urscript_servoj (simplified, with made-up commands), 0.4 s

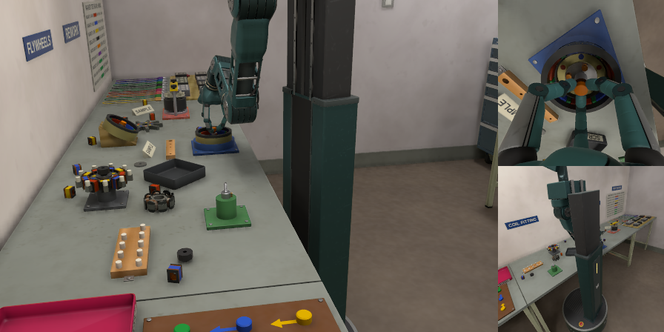R joints 98 20 98 15 -81 158, 40 -460 856, -1 0 -100, -27 96 0, 17, tips 0 -17 152, 15 9 151, -14 8 152. Torso joints 671. Base. Camera 588 1146 1321, -37 -86 -34, -92 40 -2
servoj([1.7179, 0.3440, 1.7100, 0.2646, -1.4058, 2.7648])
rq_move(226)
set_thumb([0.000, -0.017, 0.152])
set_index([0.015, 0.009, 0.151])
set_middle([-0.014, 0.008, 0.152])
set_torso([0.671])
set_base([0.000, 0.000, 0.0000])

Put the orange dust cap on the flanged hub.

servoj([1.7222, 0.3347, 1.7022, 0.2738, -1.3857, 2.7586])
rq_move(252)
set_thumb([0.000, -0.011, 0.149])
set_index([0.008, 0.002, 0.147])
set_middle([-0.005, 0.001, 0.147])
set_base([0.000, 0.000, -0.0003])
